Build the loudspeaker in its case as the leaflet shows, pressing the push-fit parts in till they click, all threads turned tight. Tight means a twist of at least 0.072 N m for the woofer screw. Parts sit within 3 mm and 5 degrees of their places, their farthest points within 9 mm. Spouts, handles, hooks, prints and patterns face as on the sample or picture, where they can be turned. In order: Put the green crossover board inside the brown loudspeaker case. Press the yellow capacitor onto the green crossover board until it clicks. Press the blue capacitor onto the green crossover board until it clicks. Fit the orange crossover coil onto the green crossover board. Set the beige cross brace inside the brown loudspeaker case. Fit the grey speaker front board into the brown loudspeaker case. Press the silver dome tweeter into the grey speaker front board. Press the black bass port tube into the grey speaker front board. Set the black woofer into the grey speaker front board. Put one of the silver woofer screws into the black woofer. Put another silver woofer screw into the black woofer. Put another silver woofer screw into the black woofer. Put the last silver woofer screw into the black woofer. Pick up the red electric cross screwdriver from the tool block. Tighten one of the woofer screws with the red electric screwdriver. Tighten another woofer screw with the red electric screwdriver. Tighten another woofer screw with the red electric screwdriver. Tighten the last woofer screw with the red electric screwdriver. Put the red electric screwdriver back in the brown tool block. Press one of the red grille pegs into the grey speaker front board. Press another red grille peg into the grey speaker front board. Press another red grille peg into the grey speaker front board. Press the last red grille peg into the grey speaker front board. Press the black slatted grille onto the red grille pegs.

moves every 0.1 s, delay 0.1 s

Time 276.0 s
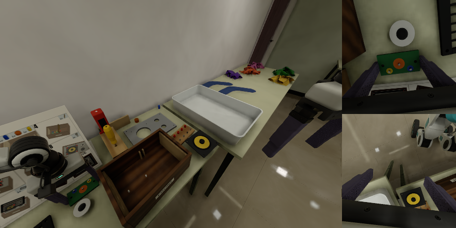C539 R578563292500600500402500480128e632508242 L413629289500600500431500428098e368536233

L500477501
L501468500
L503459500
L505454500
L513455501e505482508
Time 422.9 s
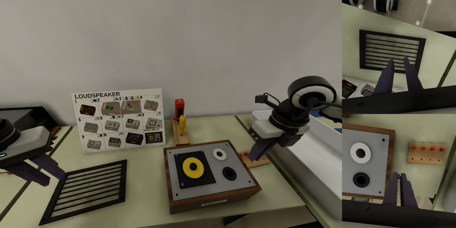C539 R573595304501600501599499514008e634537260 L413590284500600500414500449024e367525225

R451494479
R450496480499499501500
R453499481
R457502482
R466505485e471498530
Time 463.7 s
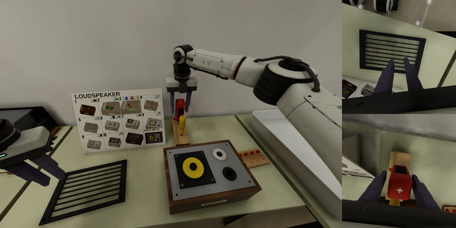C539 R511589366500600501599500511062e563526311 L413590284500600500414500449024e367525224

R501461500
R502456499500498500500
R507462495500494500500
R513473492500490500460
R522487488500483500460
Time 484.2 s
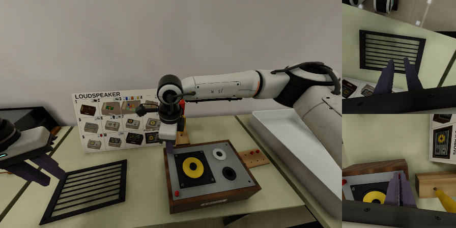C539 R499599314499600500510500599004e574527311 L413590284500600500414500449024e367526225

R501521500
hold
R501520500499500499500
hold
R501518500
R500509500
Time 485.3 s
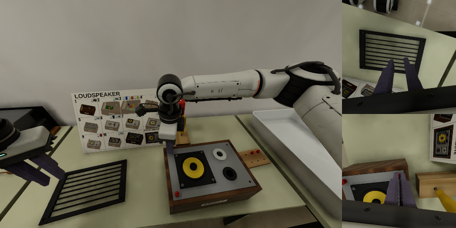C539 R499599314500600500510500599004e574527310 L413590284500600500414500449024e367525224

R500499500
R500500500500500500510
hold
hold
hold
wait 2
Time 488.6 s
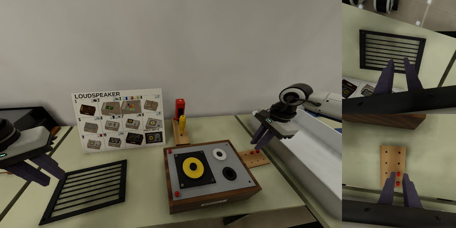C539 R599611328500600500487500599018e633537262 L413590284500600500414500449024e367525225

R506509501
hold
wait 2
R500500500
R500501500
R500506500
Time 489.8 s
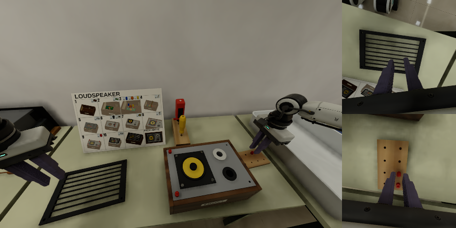C539 R601621328500600500487500599018e633538262 L413590284500600500414500449024e367525225

R500504500
hold
hold
R501500500500500500482
hold
R500500500
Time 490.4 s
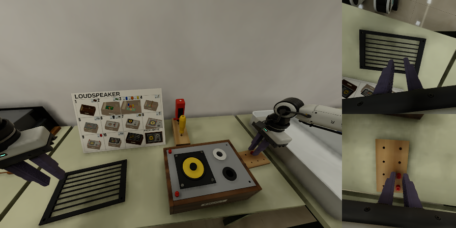C539 R601624328500600500487500599018e633538262 L413590284500600500414500449024e367525225

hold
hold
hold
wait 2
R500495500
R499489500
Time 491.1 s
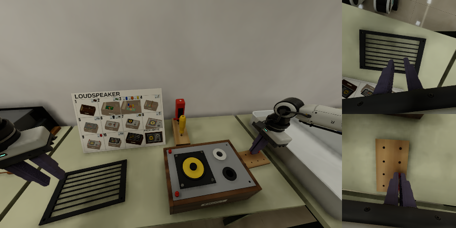C539 R601624328500600500487500599004e633538262 L413590284500600500414500449024e367525225

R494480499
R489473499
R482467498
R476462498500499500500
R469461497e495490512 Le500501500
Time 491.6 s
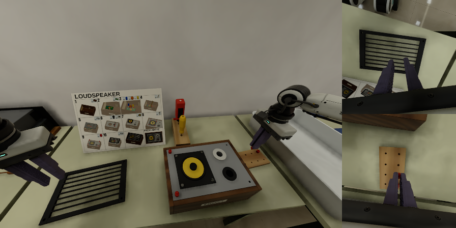C539 R595610327500600500487500599005e633537262 L413590284500600500414500449024e367525225

R464464496
R460470496499499500500
R457477495
R457486495
R460495496
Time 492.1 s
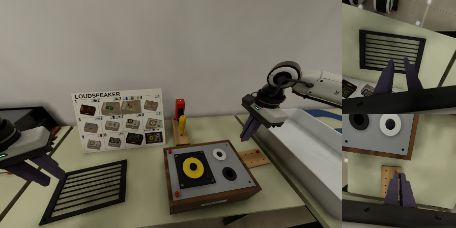C539 R574593325501600500485500599004e629532272 L413590284500600500414500449024e367526225

R467502496500499501500
R476506497
R486507499
R494507500
R498504500
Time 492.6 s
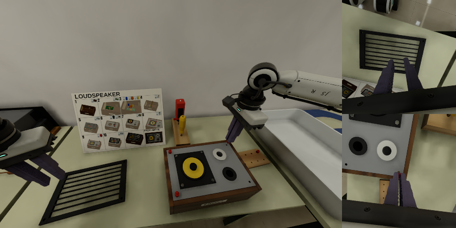C539 R561595324500600500484500599004e623531281 L413590284500600500414500449024e367526225

hold
hold
R500502499
R500504499
R501505499
R501505499
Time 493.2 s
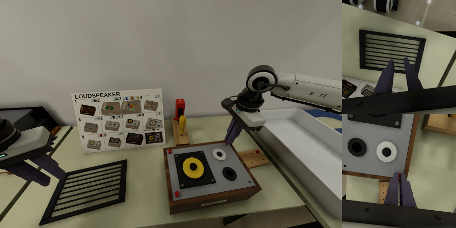C539 R561596323500600500484500599004e623532281 L413590284500600500414500449024e367526225

R500506499
R500507500
R500508500
R500509500499500500500
R500509499
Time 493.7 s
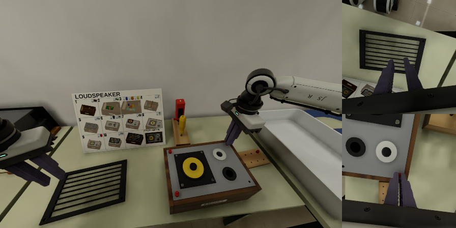C539 R561598323500600500484500599004e623533281 L413590284500600500414500449024e367526225

Re500498500
hold
hold
R500505500
R500503500
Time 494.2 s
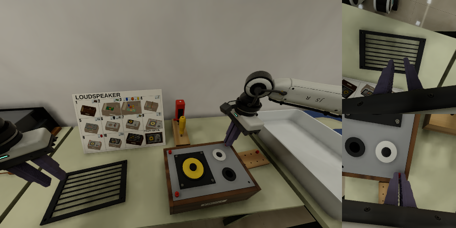C539 R561600323500600500484500599004e623533281 L413591284500600500414500449024e367526225

R500505499
R500508499
R500512499
R500516499
R500518499
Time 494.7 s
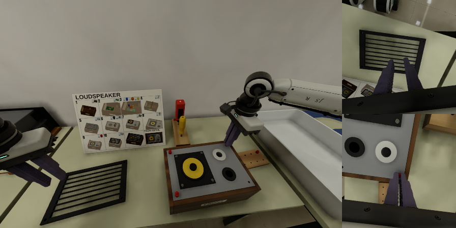C539 R561600324500600500484500599004e623533281 L413591284500600500414500449024e367526225

R500520499
R500521499
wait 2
R500510499
R500501499
R500499499
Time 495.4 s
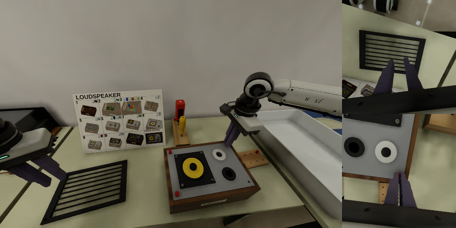C539 R561600324500600501484499599004e623533281 L413592284500600500414500449024e367526225

hold
hold
hold
hold
R500500500499500500510
hold
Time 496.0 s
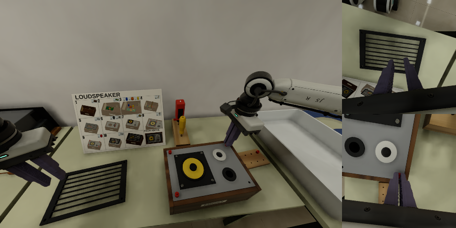C539 R561600323500600500484500599004e623533281 L413591284500600500414500449024e367526224

hold
hold
hold
hold
R500500500
R501496500
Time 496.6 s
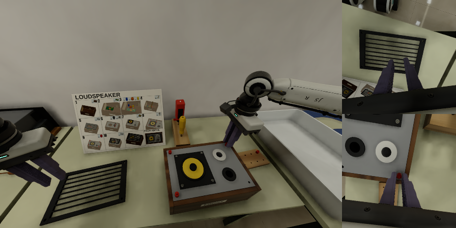C539 R561600323500600499484501599014e623533281 L413591284500600500414500449024e367526225

R503493500
R509492501
R516493502501500500504
R527497504
R536503505
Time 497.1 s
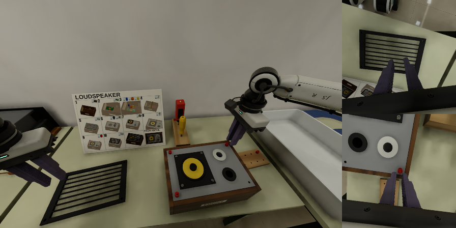C539 R565597323500600499484501599014e625533278 L413591284500600500414500449024e367526225

R543511506500501500500
R547516507
R550518507500501499500
R550519506
R546520506
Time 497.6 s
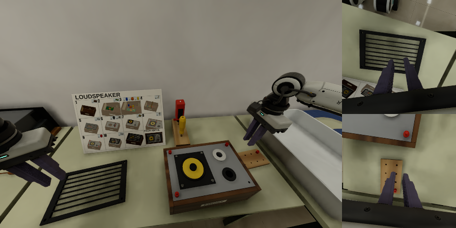C539 R588603327500600500485500599018e632536266 L413591284500600500414500449024e367526225

R541520506
R532519505500501499500
R523517503
R514513502
R507509501
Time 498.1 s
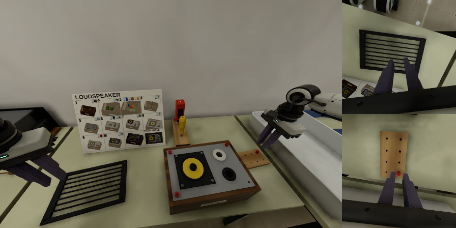C539 R608613330500600499486501599018e634537260 L413591284500600500414500449024e367526225

R502505500501500500500
hold
hold
hold
R499505501e500507501 Le500505500
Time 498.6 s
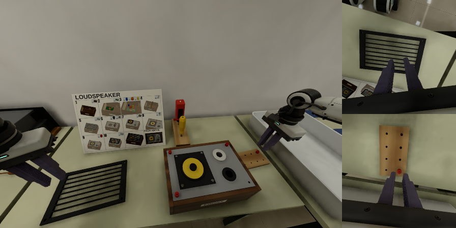C539 R610616330500600500486500599018e634538260 L413591284500600500414500449024e367526225

R499511501
R500516500
R500518500
R500515500
R500509500
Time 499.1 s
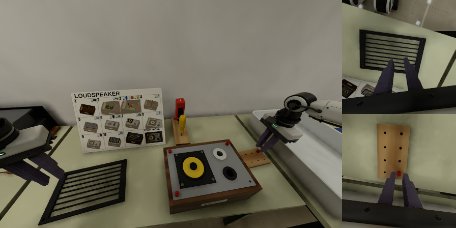C539 R609620330500600500486500599018e634538260 L413589284500600500414500449024e367526225

R500504500
hold
hold
R500500500500500500482
hold
hold
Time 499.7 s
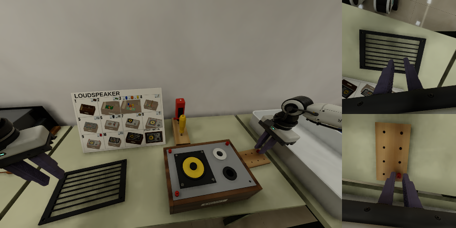C539 R609623330500600500486500599018e634539261 L413590284500600500414500449024e367526225

hold
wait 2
R499496500
R498491500
R494487498
R488486496
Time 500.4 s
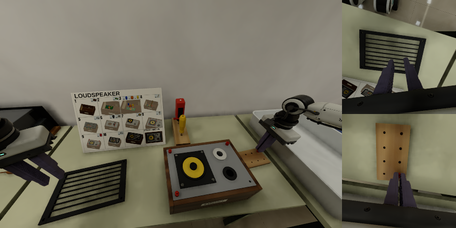C539 R609621330501600500486500599005e634538260 L413590284500600500414500449024e367526225

R481486493
R475487491
R473492491
R475497491
R481499493
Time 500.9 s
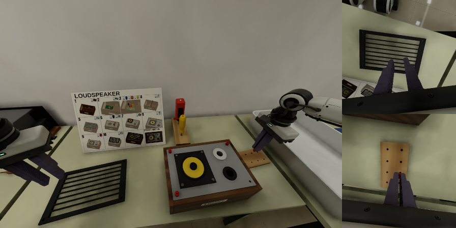C539 R598614326501600500486500599005e634538260 L413590284500600500414500449024e367526225

R488500496
R494500498
hold
hold
hold
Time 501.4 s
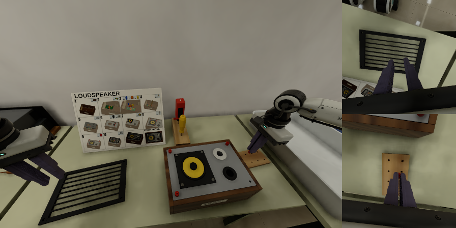C539 R593614324500600500486500599005e633538262 L413590284500600500414500449024e367526225

B499500495
B497500482
B495500465
R501500499500501501500 L501500500 B493500450
L501500501 B492500441
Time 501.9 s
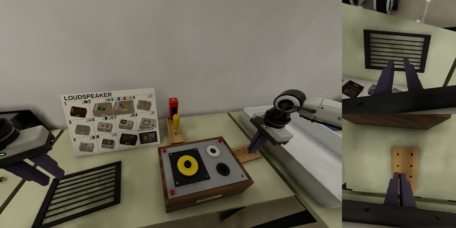C539 R593614324501600500487500599005e632538264 L413590284500600500414500449024e367526222

B492501440
B493501446
R500500500 B494500459
B496500476
L500500499
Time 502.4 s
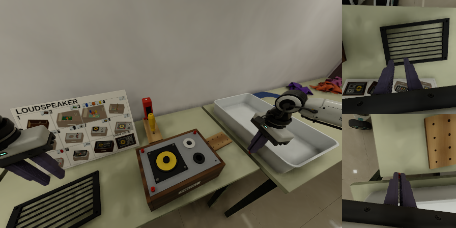C539 R593614324500600500487500599005e633538262 L413590284500600500414500449024e367526224

R498500501 L499500499
R498500501500499499500
L500500500
R500500500500500500500
R500500500
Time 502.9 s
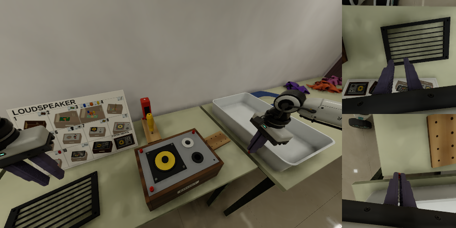C539 R592614324500600500486500599005e633538262 L413590284500600500414500449024e367526225

hold
hold
R496497498
R491492497
R484485495
R477479492
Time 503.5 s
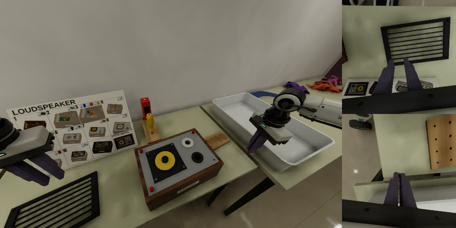C539 R590612323500600500487500599005e633538262 L413590284500600500414500449024e367526225

R469473488500499500500
R463470486
R460470486499499500500
R458473485
R456479484499499500500
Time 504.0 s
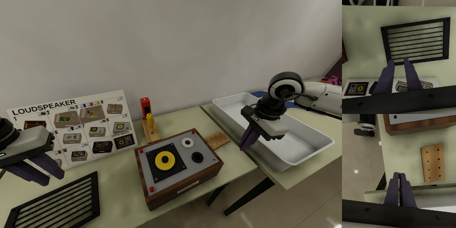C539 R571597316501600500485500599005e630536268 L413590284500600500414500449024e367526225

R454484483e481492530
R455492483e479492530
R458499485500499501500e478496528
R466505488e480499523
R475507491e484501517
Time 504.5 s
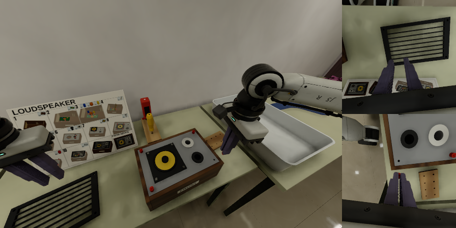C539 R548592308501600500484500599005e620533285 L413590284500600500414500449024e367526225

R485507495e492502509
R493507498e498501503
hold
R500502500
hold
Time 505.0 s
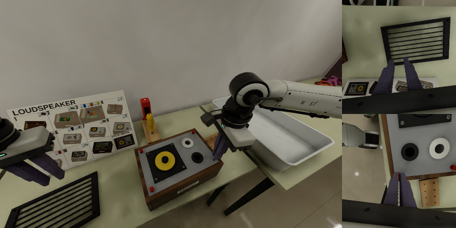C539 R542595306500600500484500599005e615534290 L413590284500600500414500449024e367526225

R500500500
hold
R500501500500499500500
R499503500
R499505500
R500505500
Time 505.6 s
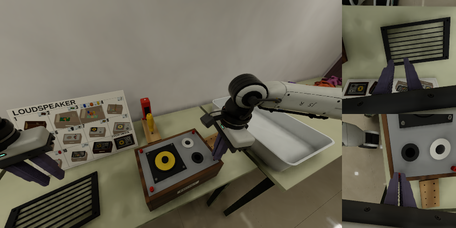C539 R542596306500600500483500599005e615534290 L413590284500600500414500449024e367526225

R500506500
R500507500
R500509500
R500509500
R500509500
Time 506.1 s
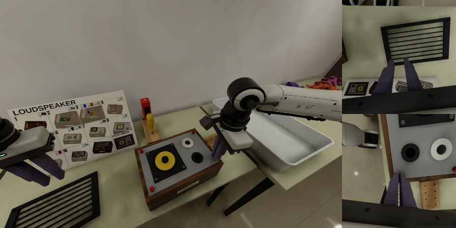C539 R542598306500600500483500599005e615535290 L413590284500600500414500449024e367526225

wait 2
R500506500
R500505500
R500507500
R500510500
R500515500
R500519500
R500518500
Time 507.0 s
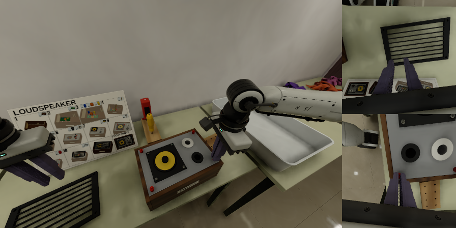C539 R542599306501600500483500599005e615536290 L413590284500600500414500449024e367526225

R500520500
hold
hold
R500509500
R500500500
R500498500
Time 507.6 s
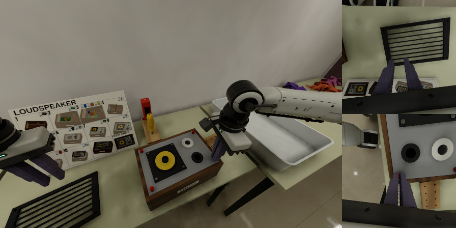C539 R542599306500600501483499599005e615536290 L413590284500600500414500449024e367526225

hold
hold
hold
R500499500 L500503499500496500500
R500500500500500500510 L499506498500491500519
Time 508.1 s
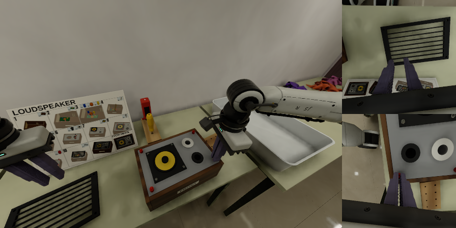C539 R542599306500600500483500599005e615536290 L413590284500600500414500449024e367526224

L498510497500484500500
R500499500 L498513497500477500500
R501495500 L498517496500469500500
R503491499 L497521495500464500500
R510488498 L497522494500462500500
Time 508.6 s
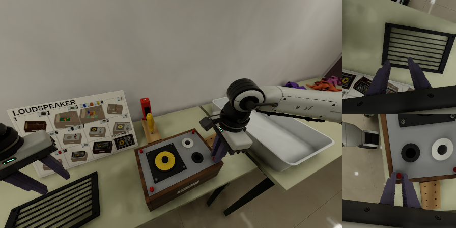C539 R542598306500600500483500599015e615535290 L412596282500600500437500422043e366528223

R518487498 L498522494500461500500
R530487496 L498522494501460500500
R539488495 L497522494501461500500
R546492494 L497523494500463500500e500504496
R549496494 L497524495500466500500e499503496
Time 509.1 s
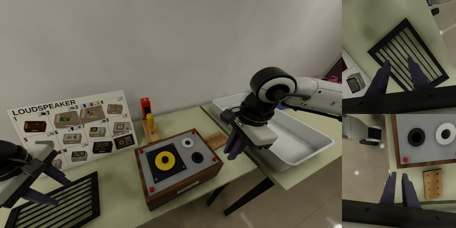C539 R554591304500600500483500599015e624534278 L411608279500600500505500400043e365533219

R544498495 L498522497500473500500
R536498496 L499519497500481500500
R525499497 L499515498500489500500
R516500498 L500510499500495500500
R508500499 L500506500500498500500
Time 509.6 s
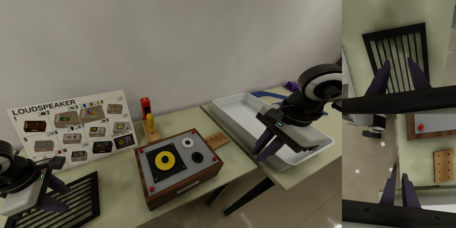C539 R576589301500600500483500599015e635535256 L410619277500600500549500413043e365535219

hold
hold
hold
L494501497
L487503494
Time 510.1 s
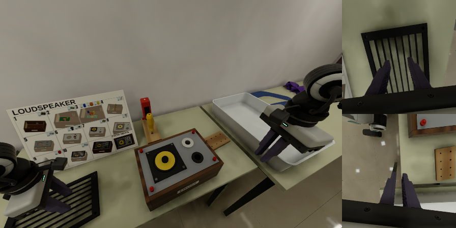C539 R578589301500600500483500599015e635535256 L410620277500600500549500413043e365535219

L480506490
L476508487501500500500
L480512489
L487516493
L493515497
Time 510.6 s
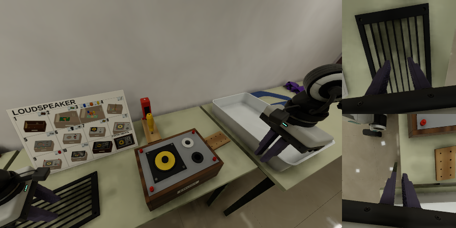C539 R578589301500600500483500599015e635535256 L400624272501600501549500413043e365537208

L499511499
L500505500
L500502500
hold
L500500500500500500460
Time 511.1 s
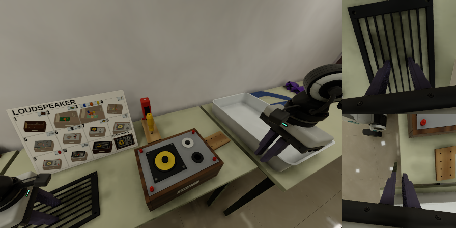C539 R578589301500600500483500599015e635535256 L399629271500600501549500413043e365538208

L500500500500500500460
L500500500500500500460
L500500500500500500460
L500500500500500500490
L500500500500500500490
L500500500500500500490
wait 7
R499500500
hold
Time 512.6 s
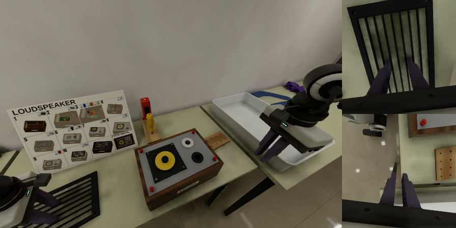C539 R578589301500600500483500599015e635535256 L399629271500600501549500413039e365538208

hold
hold
L501494500
L502488501
L507481503
L514475505
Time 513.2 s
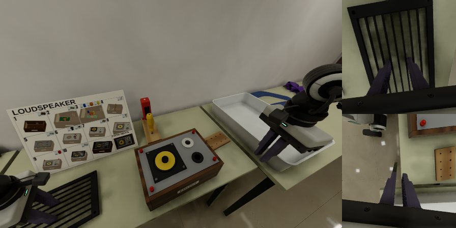C539 R577589301500600500483500599015e635535256 L399626271500600501549500413039e365538207

L523469508
L530466511
L536467513500501500500e504482536
L541469514e507478543
L543469515500501500500e509480544
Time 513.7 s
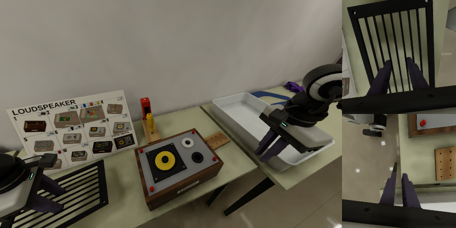C539 R577589301500600500483500599015e635535256 L412610276500600501549501413039e365533218

L544469515500502499500e514480545
L543469515
L543470516500501499500
L543471516500501500500
L544473516500501500500
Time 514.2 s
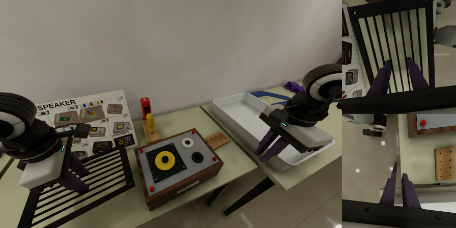C539 R577589301501600500483500599015e635535256 L436593284500600500547500412039e373521242

L546479516500502499500
L547485516e535483536
L548493517e538485534
L549499518501501500500
L550504518501502500500
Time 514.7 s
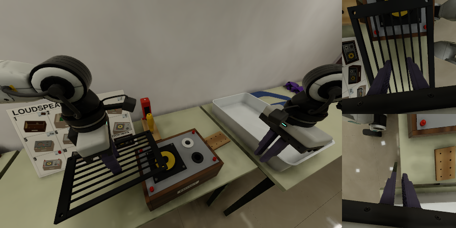C539 R577589301501600500483500599015e635535256 L461584293500600500545500411039e392511264

L551506519
L552506519500501499500
L551506518501502499500
L548508517
L543511516501501499500
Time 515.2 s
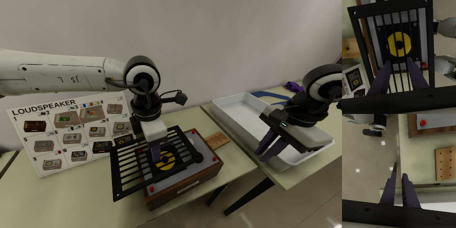C539 R577589301501600500483500599015e635535256 L489586303499600500543500410039e418511280

L534512513
L524512510
R500500500 L514510507501501499500
L506508503
L501505501
